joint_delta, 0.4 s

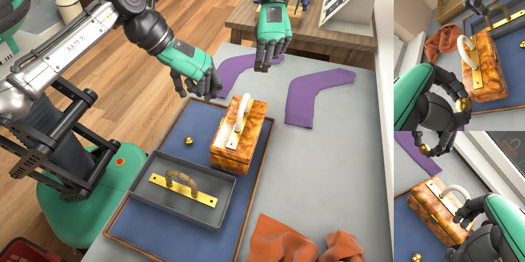R joints 75 22 -74 99 38 -81 61, 536 34 920, 1 0 -100, 98 19 1, 40, tips 15 19 124, 24 74 125, 6 74 125, -10 40 65, -21 39 59. L joints 79 21 -46 31 85 -83 -75, 659 204 904, 1 0 -100, -23 97 -1, 17, tips 15 -31 124, 24 -62 125, 6 -64 125, -10 -43 56, -22 -41 51. Torso joints 246. Camera 662 -340 1270, -20 60 -78, 96 29 -3

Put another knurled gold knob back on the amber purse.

R415537456521432586502501t500500500m500500500r500500500l500501499 L499501500502500500501485t501484495i498508498m500506498r500501500l501501501
